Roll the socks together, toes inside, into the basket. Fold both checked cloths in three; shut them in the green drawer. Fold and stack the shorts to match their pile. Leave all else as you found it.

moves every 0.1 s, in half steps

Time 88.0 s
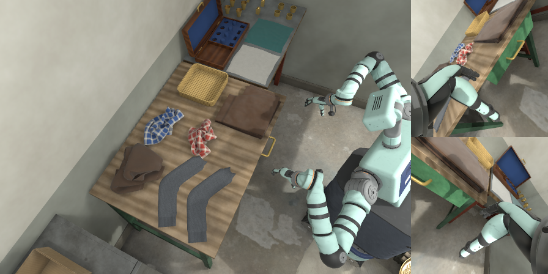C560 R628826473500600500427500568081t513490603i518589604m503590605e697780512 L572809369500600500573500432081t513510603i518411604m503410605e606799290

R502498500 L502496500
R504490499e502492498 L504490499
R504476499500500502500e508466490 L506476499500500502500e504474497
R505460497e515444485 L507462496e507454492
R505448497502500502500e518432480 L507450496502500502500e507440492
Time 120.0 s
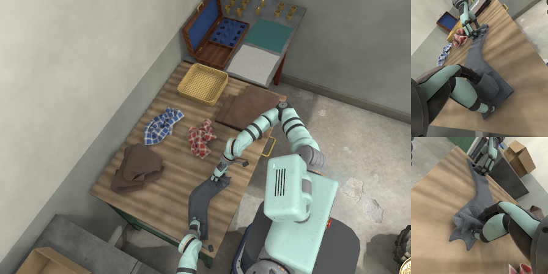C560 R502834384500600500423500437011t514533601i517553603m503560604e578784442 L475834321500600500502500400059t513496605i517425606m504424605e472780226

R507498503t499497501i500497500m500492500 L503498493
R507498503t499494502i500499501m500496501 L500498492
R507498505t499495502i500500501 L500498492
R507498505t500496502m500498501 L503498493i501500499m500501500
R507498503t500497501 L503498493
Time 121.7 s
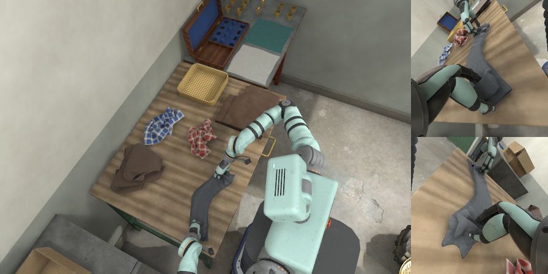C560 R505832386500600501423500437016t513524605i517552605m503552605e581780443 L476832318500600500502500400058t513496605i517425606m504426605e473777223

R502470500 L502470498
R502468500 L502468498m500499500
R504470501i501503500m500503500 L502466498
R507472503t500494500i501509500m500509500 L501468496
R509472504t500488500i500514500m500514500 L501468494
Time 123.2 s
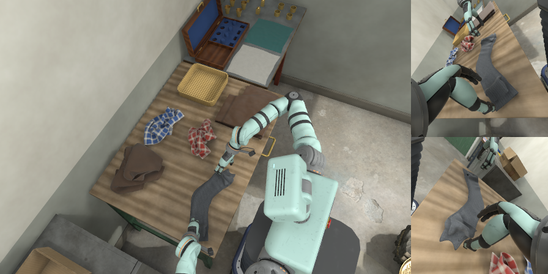C560 R509818389500600500423500437058t513504605i518574605m503574605e586770445 L476815315500600500502500400058t513496605i517425606m504425605e474764219

R504516501498498500500t500512500i500488500m500488500
R506520501t500503500i500498500m500499500
R504524499500498500500t501514498i500492499m500496499 L502498500
R504526499500496500500t500502500i500497500m500497500
R504528499i500499500m500498500
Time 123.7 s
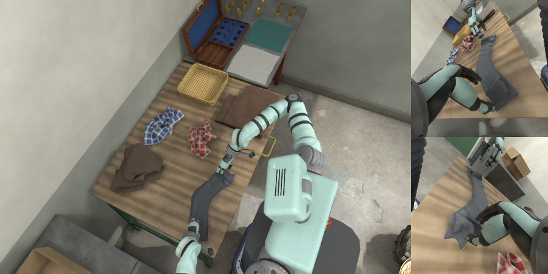C560 R509825389500600499424500435033t513518604i518563605m503565605e587773445 L476815315500600500502500400058t513496605i517425606m504425605e474764219

R502526500t500510498i500492499m500495499
R502524500t499500500i500499500m500498500
R502522500t500508498i500495499m500496499
R502518498t500495501i500503501m500501501
R502512500
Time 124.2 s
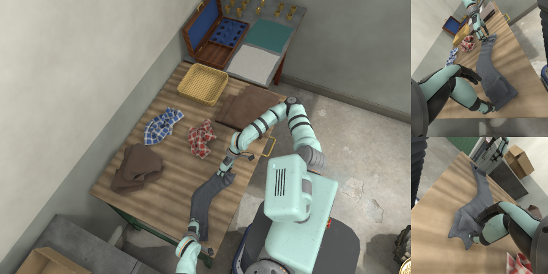C560 R509832389500600499424500435026t513522603i518559605m503561605e587778444 L476815315500600500502500400058t513496605i517425606m504425605e474764219

R502504500
hold
Ri500501500
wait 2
R502500500
R502502500
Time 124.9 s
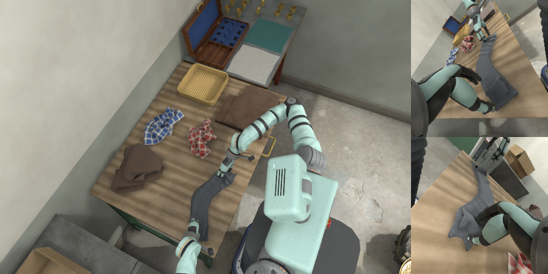C560 R509833389500600499424500435033t513517605i518562606m503563606e587778444 L476815315500600500502500400058t513496605i517425606m504425605e474764219

R502502498
R502502498
R502504500
Rm500500499
R502502500
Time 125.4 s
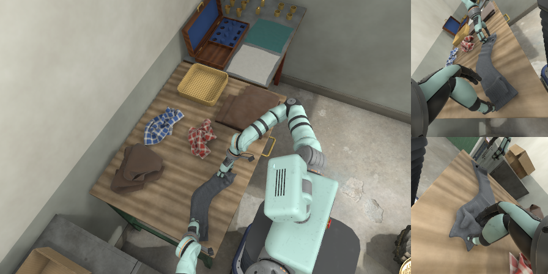C560 R509834389500600499424499435033t513517605i518562606m503562605e587779444 L476815315500600500502500400058t513496605i517425606m504425605e474764219

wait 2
Ri500501500
R502502500500500502500m500500501
R502504500497498505500
R502504502495498505500
R504502501495500505500i500502500
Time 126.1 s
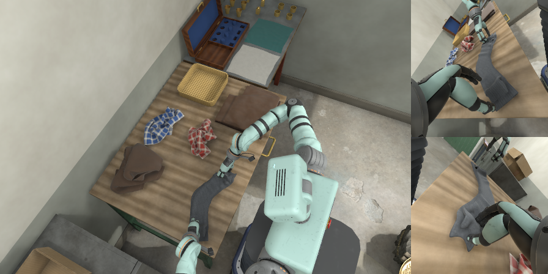C560 R509835389497600497425495434033t513517605i518561605m503562605e589780444 L476815315500600500502500400058t513496605i517425606m504425605e474764219

hold
R502502500
Rm501501501
hold
Rt500502500i500500501m500499501
Rt500505500i500496500m500495500
R500502498i500495500m500495500
Rt500505500i500494500m500495500
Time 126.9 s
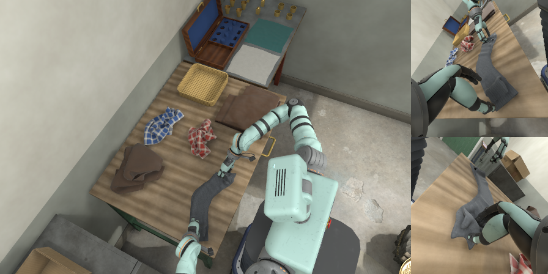C560 R509835389495600495425493434027t513520605i518560605m504559605e589780444 L476815315500600500502500400058t513496605i517425606m504425605e474764219

R500502500502500500500t500505500i500495500m500495500
Rt500505500i500495500m500495500
R502502498502500498500t500504500i500494500m500495500
R500504498t500505500m500495500
Rt500505500i500494500m500495500
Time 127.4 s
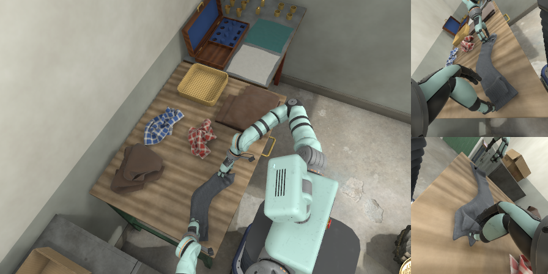C560 R509835388496600496425494434015t513525605i518553606m503553605e588780444 L476815315500600500502500400058t513496605i517425606m504425605e474764219

R502502500502500498500t499505500i500494500m500495500
Rt499506500i500493500m500495500
R502504500t500506500i500493500m500495500
R500504500502500500500t500507500i500492499m500495500
Rt500508500i500491498m500494500
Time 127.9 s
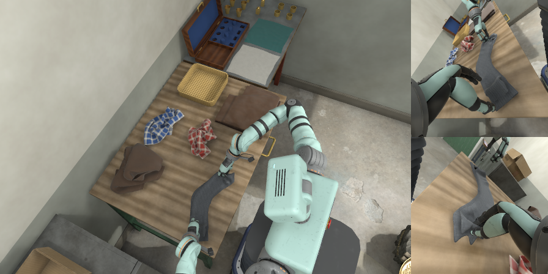C560 R508834388496600497425495434003t513531606i518546607m503546606e587780444 L476815315500600500502500400058t513496605i517425606m504425605e474764219

R502504500502500498500t500507499m500494499
Rt501516494i499490496m500495497
Rt503531488i497481491m501489495
Rt505542479i496474486m501485492
hold
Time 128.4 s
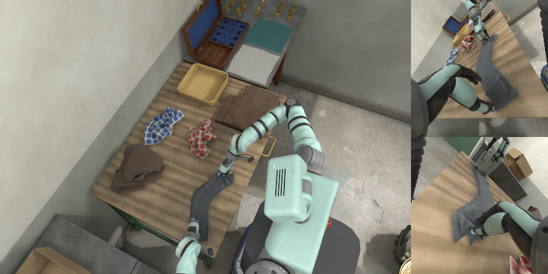C560 R508834388497600498425496434000t513532606i519544606m504545606e587780444 L476815315500600500502500400058t513496605i517425606m504425605e474764219

hold
R502502500502500498500
R500498498503500495500
R500492498505500493500
R497484496506502491500
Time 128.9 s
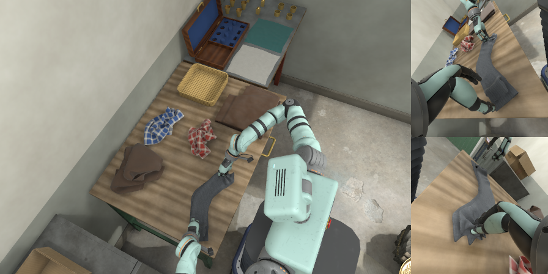C560 R508834388500600500425500434000t513532606i518543606m505545607e585780444 L476815315500600500502500400058t513496605i517425606m504425605e474764219

R494480493508500490500
R494480493510500490500
R494482493512500487500
R494482493513500485500
R492484491513500485500
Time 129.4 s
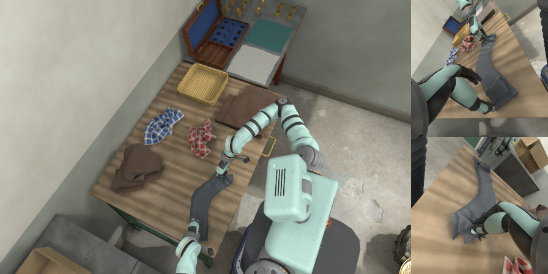C560 R507829386512599510426515435000t513532606i518543606m505544606e575776443 L476815315500600500502500400058t513496605i517425606m504425605e474764219

R492486491513500485500
R492486489513500485500
R492486489513500485500
R492488489513500485500
R492492489513500485500
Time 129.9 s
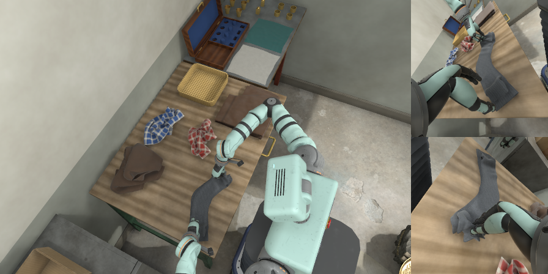C560 R504826384526594522429534438000t513532606i518543606m505544606e561772440 L476815315500600500502500400058t513496605i517425606m504425605e474764219

R492494491510500490500
R495494495507500492500
R499496496505500495500
R500496498
hold
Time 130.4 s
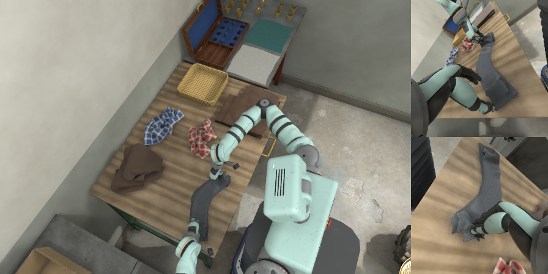C560 R503826383532590528432543441000t513532606i518543606m505544606e555770438 L476815315500600500502500400058t513496605i517425606m504425605e474764219

hold
R500498498502500498500
R497498496505500493500
R497498495510500490500
R494498491512500487500
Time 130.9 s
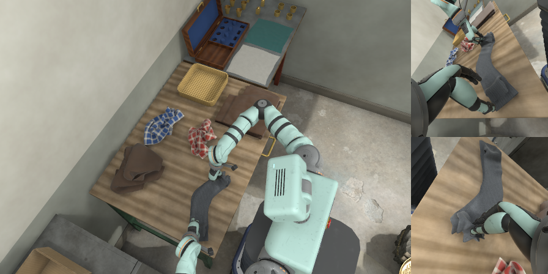C560 R502826383537588532434548443000t513532606i518543606m505544606e551769436 L476815315500600500502500400058t513496605i517425606m504425605e474764219

R492498489513500485500
R490498490515500485500
R490498490515500485500
R490498490513500483500
R490500490513500483500
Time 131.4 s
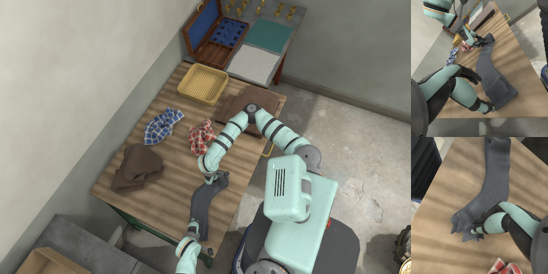C560 R499826380550576542443565450000t513532606i518543606m505544606e538765428 L476815315500600500502500400058t513496605i517425606m504425605e474764219

R489500488515500485500
R489504488514500487500
R487508488514500487500
R487510488512498487500
R490510490510498488500
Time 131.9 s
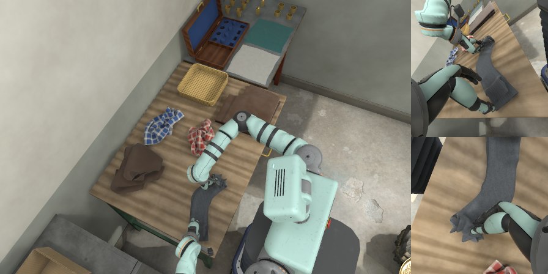C560 R496828377559562552453579459000t513532606i518543606m505544606e528763417 L476815315500600500502500400058t513496605i517425606m504425605e474764219

R494510491508500490500
R496506493507500494500
R499502496504500497500
hold
R502498502
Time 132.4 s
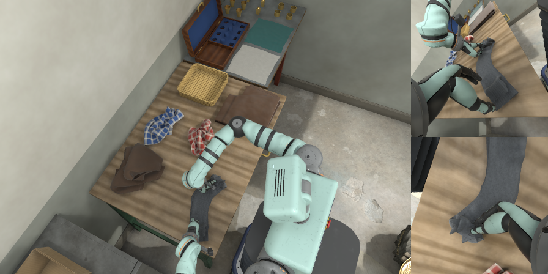C560 R494829375563555555458583464000t513532606i518543606m505544606e524764412 L476815315500600500502500400058t513496605i517425606m504425605e474764219

hold
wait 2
R502494500t504537482i497478488m500489493
R500492500t501519492i499495497m499499497
R500492498t500495498i500510500m500511499
Rt500488499i499513500m502512500
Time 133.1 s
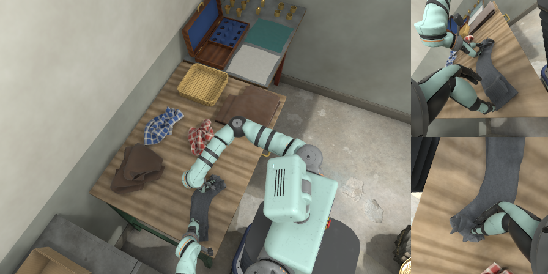C560 R494829375563556554458583463001t513533606i518547606m503547605e524763411 L476815315500600500502500400058t513496605i517425606m504425605e474764219

R500494498498500502500t500484498i499515499m501514500
R500494498t500488499i500509499m501508500
R500494500498500502500t500495500i500503500m500503500
R500494500498500502500
R500494498498500502500t500501500i500499500
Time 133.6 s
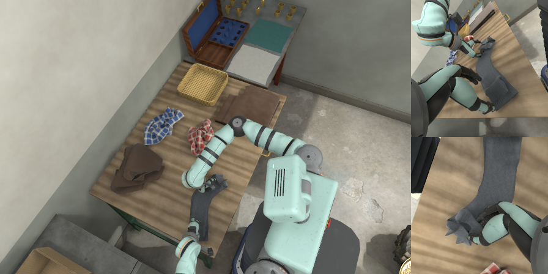C560 R493828375562557554457582462028t513519605i518560606m504559605e524763412 L476815315500600500502500400058t513496605i517425606m504425605e474764219

R500496498498500502500t500501500
hold
hold
R499492496496500503500
R494488493493500508500
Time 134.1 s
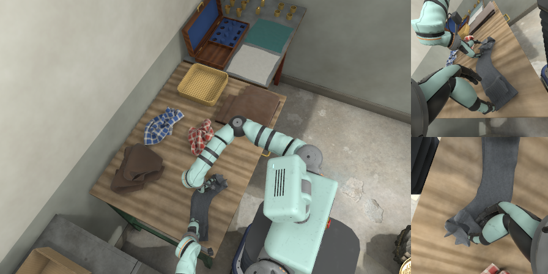C560 R492827374561559553455581461027t513519605i518559605m503559605e524763412 L476815315500600500502500400058t513496605i517425606m504425605e474764219

R490486490492500510500
R489484488490500512500
R492480491487500515500
R497478496485500515500
R502480500485500517500
